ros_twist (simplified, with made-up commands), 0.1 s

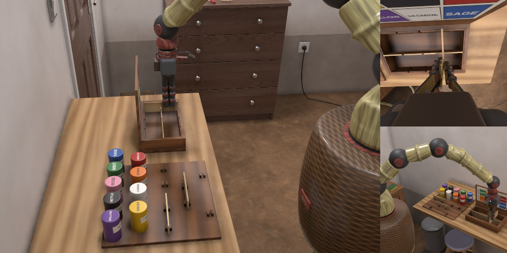R 507 -538 84, 0 0 -100, -4 -100 0, 3. Base. Camera 622 752 809, -12 -83 -54, -99 15 0

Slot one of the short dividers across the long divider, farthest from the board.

twist: {linear: {x: 0.001, y: 0.003, z: -0.030}, angular: {x: 0.00, y: 0.00, z: 0.00}}
gripper: {position: 0.000}
cmd_vel: {linear: {x: 0.000, y: 0.000}, angular: {z: 0.00}}
